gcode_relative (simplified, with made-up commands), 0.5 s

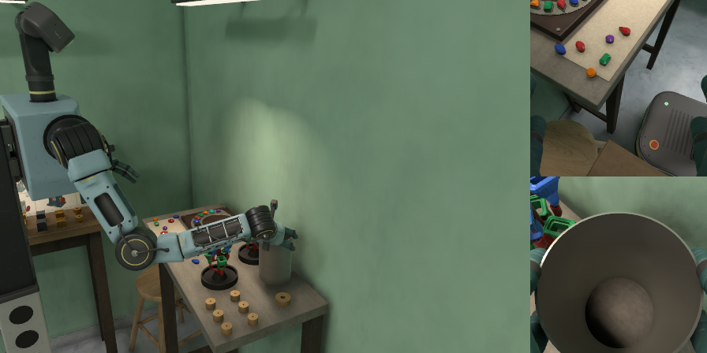R 555 -377 130, 61 45 -64, 60 -80 0, 96, tips 19 -55 132, 19 56 132, -19 55 133, -19 -54 133. L 312 283 156, 27 -76 -59, -93 -37 5, 112, tips 19 66 131, 19 -66 131, -19 -66 131, -19 66 131. Base. Camera -127 -1200 741, 57 74 -36, 80 -61 2

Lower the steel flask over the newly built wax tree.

T1 G91 G1 X2.1 Y3.1 Z84.7 A0.0 B0.0 C0.0 S80.6
T2 G91 G1 X-0.1 Y-0.8 Z0.2
